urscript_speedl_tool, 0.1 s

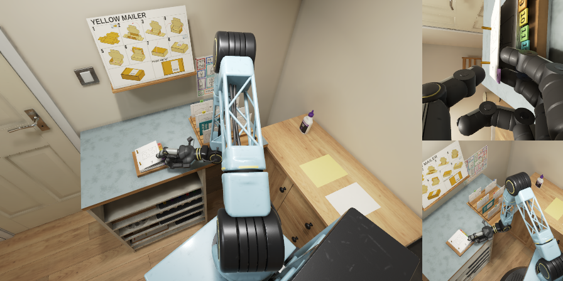R -239 830 605, -96 27 8, 27 96 10, 18, tips 0 -23 175, 30 19 178, 0 19 175, -30 -25 119. Camera 906, 0 76 65, 100 0 0

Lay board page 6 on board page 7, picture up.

speedl(in_tool([0.000, 0.000, 0.000, 0.00, 0.00, 0.00]), a=5)
rq_move(238)
set_thumb([0.000, 0.000, 0.000])
set_index([0.000, 0.000, 0.000])
set_middle([0.000, 0.000, 0.000])
set_ring([0.000, 0.000, 0.000])
